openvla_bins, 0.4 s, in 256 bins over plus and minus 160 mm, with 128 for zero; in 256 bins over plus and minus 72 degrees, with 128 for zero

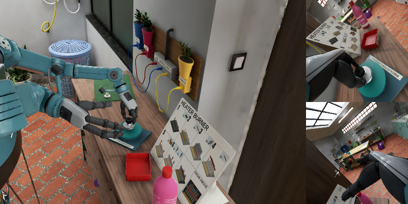R -106 38 722, 89 5 46, 36 54 -76, 96, tips 15 -12 123, 21 106 124, 4 106 125. L -115 83 1290, -5 83 55, -75 -39 53, 28, tips 15 -17 124, 15 -76 125, 6 -44 74. Base. Camera 877, 5 -84 -54

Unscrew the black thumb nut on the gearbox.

128 128 128 128 128 128 255 128 128 128 128 128 128 128 128 128 128 129 128 124 184 164 73 128 128 128 128 128 128 128 128 128 128 128 128
